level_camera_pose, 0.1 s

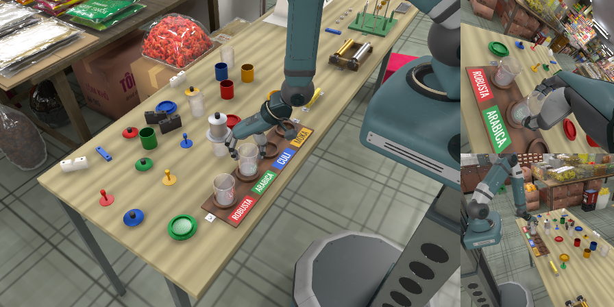R 15 686 668, -1 100 0, -99 -1 13, 49, tips 15 12 125, 25 75 126, 6 77 125. Base. Camera 775, -3 71 70, 100 5 0
R504672417499600500401499513049t500500500i500500500m500500500 B500500500

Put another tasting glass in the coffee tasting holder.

R503674417499600500401499513035t501514499i499493499m500494499
